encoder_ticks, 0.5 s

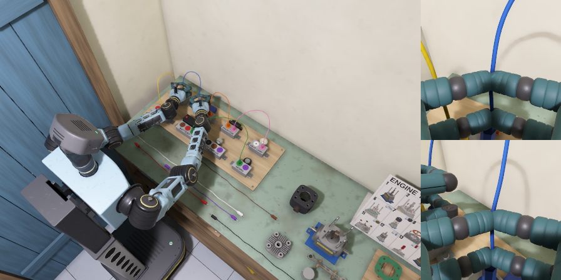R joints 52 -5 -39 38 95 -18 19, 725 86 117, 69 69 -21, 71 -71 0, 0, tips 19 -3 108, 19 7 109, -19 5 110, -19 -4 110. L joints 36 2 -27 64 -52 -48 161, 737 205 116, 90 37 -20, 38 -92 0, 0, tips 19 5 108, 19 -5 108, -19 -5 108, -19 5 108. Torso joints 698. Base. Camera -46 -660 1408, 39 35 -85, 63 -78 -3
2639,1989,1599,2478,3132,1839,2266,0,19,-3,108,19,7,109,-19,5,110,-19,-4,110,2454,2072,1745,2778,1458,1497,3882,0,19,5,108,19,-5,108,-19,-5,108,-19,5,108,698,0,0,2048

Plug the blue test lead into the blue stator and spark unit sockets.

2621,2004,1583,2511,3115,1849,2297,0,19,14,90,19,-19,78,-19,-20,77,-19,20,76,2421,2081,1746,2823,1461,1487,3871,0,19,-11,90,19,18,79,-19,18,79,-19,-18,79,698,0,0,2048
